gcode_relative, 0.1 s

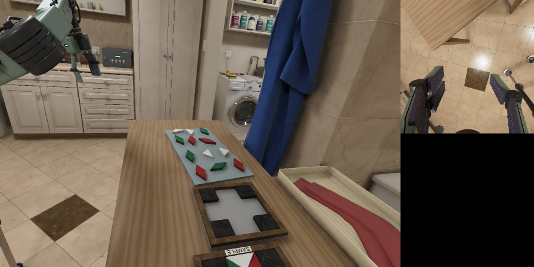R 543 199 258, 19 13 -97, -59 -78 -22, 73. Base. Camera 711 -743 422, 31 86 -40, 95 -30 10

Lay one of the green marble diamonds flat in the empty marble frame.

G91 G1 X17.4 Y3.7 Z-11.4 A1.3 B-2.7 C-1.1 S46.7
